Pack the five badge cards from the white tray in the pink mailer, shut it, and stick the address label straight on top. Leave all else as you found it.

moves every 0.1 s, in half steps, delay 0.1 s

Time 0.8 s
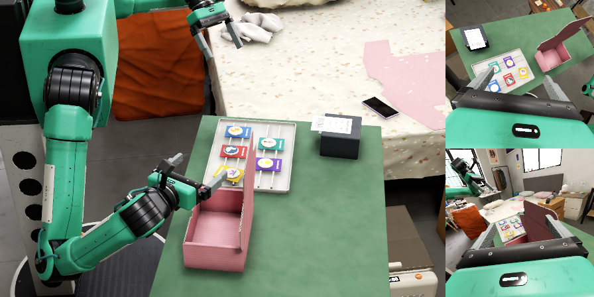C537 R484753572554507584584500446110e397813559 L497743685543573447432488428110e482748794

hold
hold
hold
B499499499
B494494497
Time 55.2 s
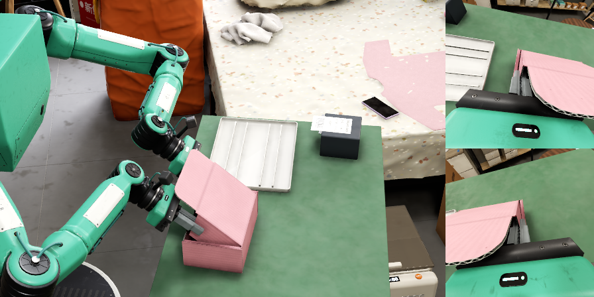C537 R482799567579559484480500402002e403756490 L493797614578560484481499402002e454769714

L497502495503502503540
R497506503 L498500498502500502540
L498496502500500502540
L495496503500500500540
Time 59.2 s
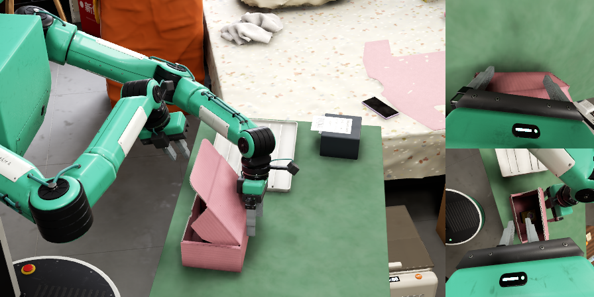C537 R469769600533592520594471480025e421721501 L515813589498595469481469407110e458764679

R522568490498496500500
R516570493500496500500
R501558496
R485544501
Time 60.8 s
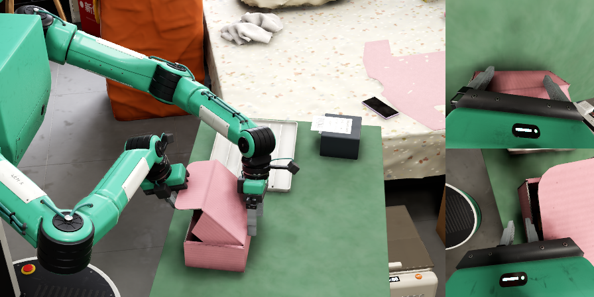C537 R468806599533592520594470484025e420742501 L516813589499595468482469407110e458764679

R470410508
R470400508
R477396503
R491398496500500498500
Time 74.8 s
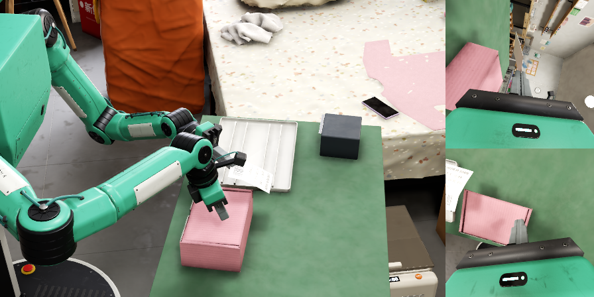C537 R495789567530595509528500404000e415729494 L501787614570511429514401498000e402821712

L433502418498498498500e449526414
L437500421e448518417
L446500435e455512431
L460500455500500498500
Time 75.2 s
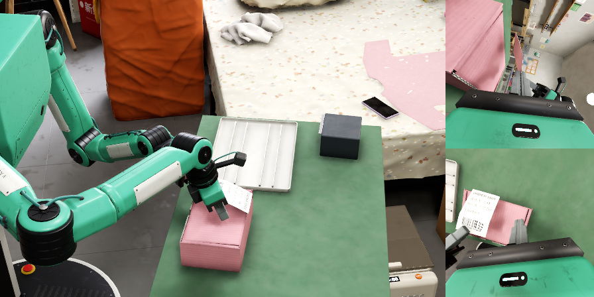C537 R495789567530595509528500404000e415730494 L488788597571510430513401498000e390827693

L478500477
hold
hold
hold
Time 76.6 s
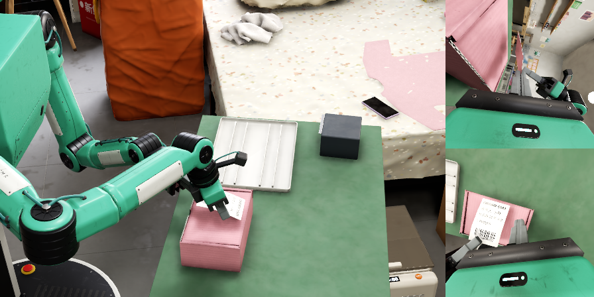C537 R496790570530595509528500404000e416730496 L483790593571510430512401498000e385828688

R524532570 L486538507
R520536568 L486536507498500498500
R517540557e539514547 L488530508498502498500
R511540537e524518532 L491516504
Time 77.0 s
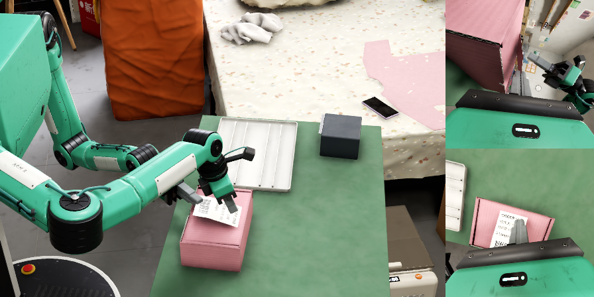C537 R501798584530595508527500404000e426734506 L481799594571508430509400499000e380829692

R504534519e511520517 L496504501500500498500
R498532508 L498500500
R499528504500500500500
R499516504
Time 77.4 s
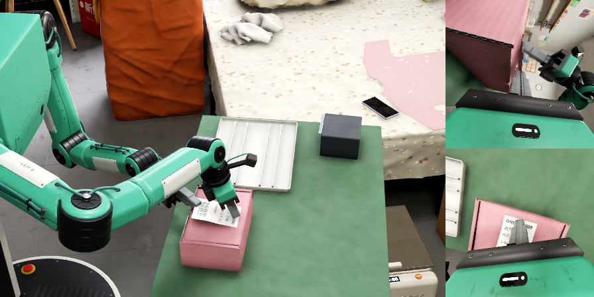C537 R502806588530595508527500404000e429737510 L480801594571507430508400498000e378828694

hold
hold
R500510502 L500490502500500500516
R500508502 L500486502
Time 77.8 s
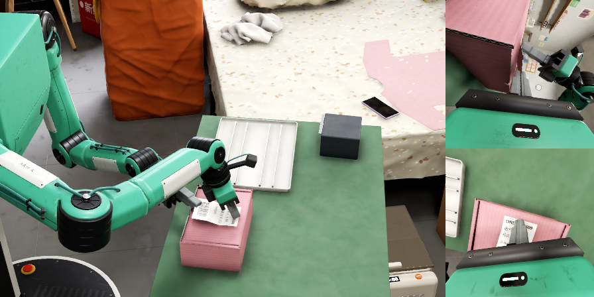C537 R502806588530595508527499404000e429738511 L481800594571507430509400498000e379828694

L500490502
L497494503
L486494517e488506510
L473492533500500502500
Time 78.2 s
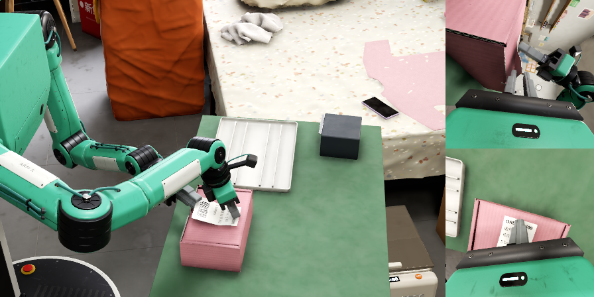C537 R502806588530595508527500404000e429738511 L480798594571507430508400498016e379828693

L473484551501500504500
L483474562500500508500
L495466571501500515500
R497506503 L505460575504500519500e533490548
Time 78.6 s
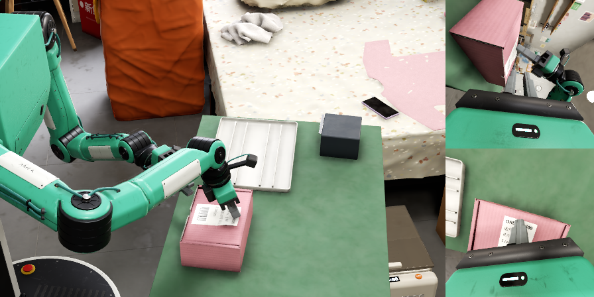C537 R502806588530595508527500404000e429738511 L475795606570511430514401498016e376829701

R489494504 L509456575504500519500e540488545
R478482506 L509460571503500517500e541486546
R461482508 L506466557503500515500e537486538
R449494510 L502474539502500511500e527488526
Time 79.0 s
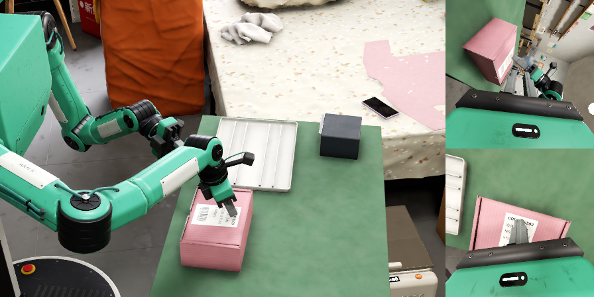C537 R499804588530595508527500404000e429737510 L477786621568522430527404495016e383827712

R462512506 L500486520
R483522503
R493516503
L500498500500500500500
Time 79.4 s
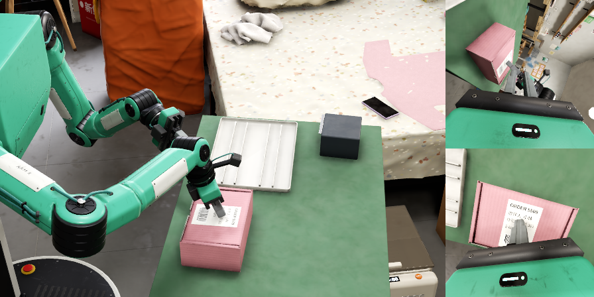C537 R493806589530595508527500404000e427738508 L477784625567525430530405495016e386825716

hold
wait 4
R496504501
R487492503
R476480505
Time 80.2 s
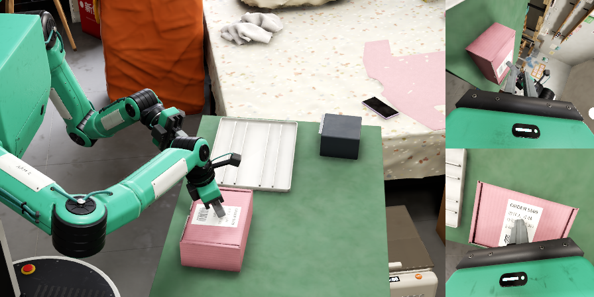C537 R493806589530595508527500404000e427738507 L477784625567525430530405495016e386825716

R461480508
R451496510e492496490
R464516507e495506495
R483524503e498512500
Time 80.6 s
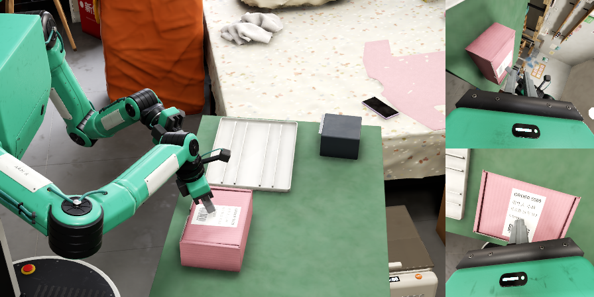C537 R485804591530595508527500404000e425737505 L477784625567525430530405495016e386825716

R494518501e500506500
Re502504502
hold
hold
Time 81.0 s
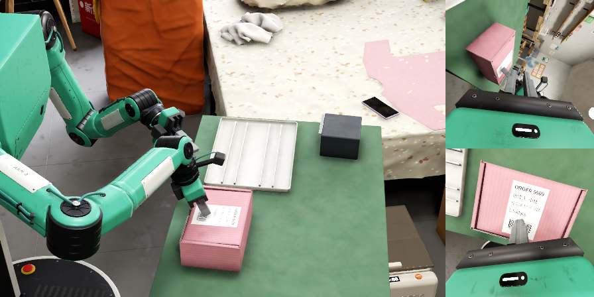C537 R483806591531595508527500404000e425738505 L477784625567525430530405495016e386825716

hold
R495482495500500502530
R492454488
R491428474
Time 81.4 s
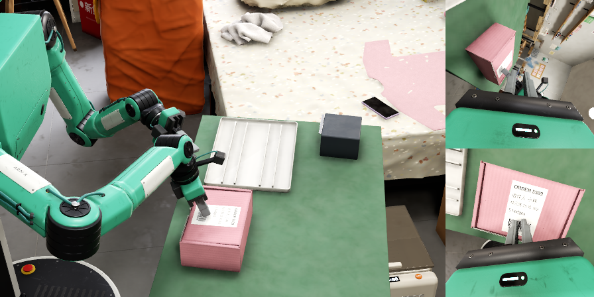C537 R483804590530595508527500404019e424737505 L477784625567525430530405495016e386825716

R489420457
R485430437e457464454
R484442423e443468449 Le500498500
R484450419
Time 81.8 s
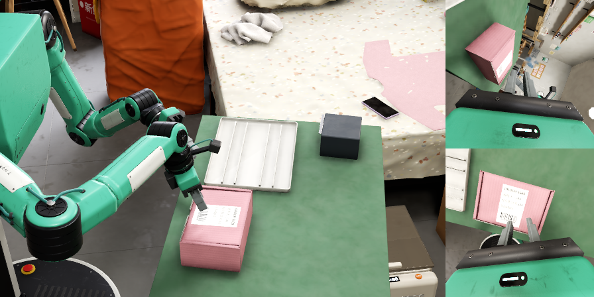C537 R481789579530595508527500404030e417730497 L477784625567525430530405495016e386825716

R484454421
R487462436
R489472455
R494486478
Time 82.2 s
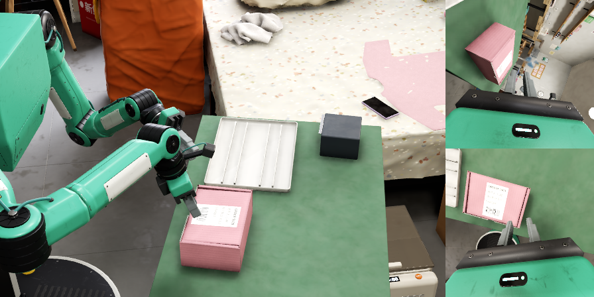C537 R478780563530595508527500404030e405726487 L477784625567525430530405495016e386825716

R497494493
hold
hold
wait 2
R499498504
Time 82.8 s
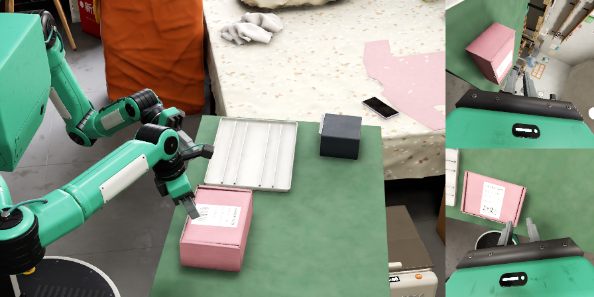C537 R478779561530595508527500404030e402725485 L477784625567525430530405495016e386825716

hold
hold
hold
hold
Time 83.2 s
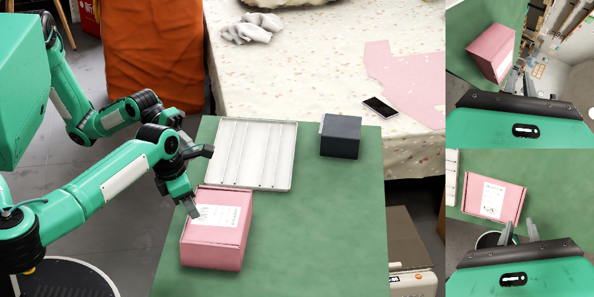C537 R478779562529595508527500404030e402725485 L477784625567525430530405495016e386825716

hold
hold
hold
hold
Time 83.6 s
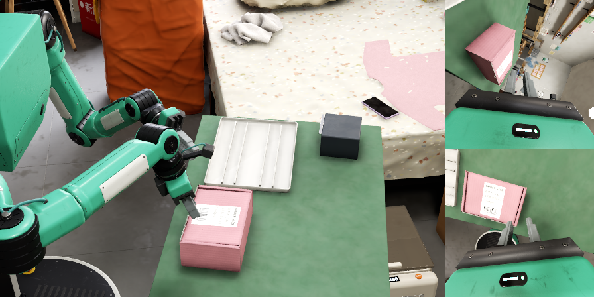C537 R478779562529595508527500404030e402725485 L477784625567525430530405495016e386825716

hold
hold
hold
hold
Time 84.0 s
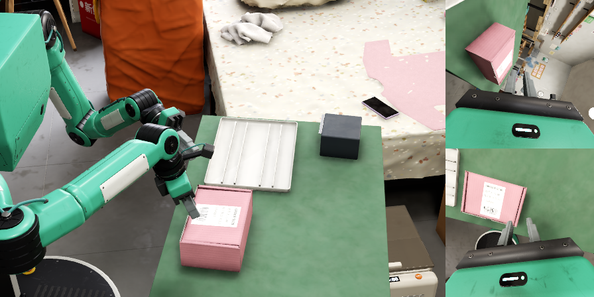C537 R478779562529595508527500404030e402725485 L477784625567525430530405495016e386825716

done
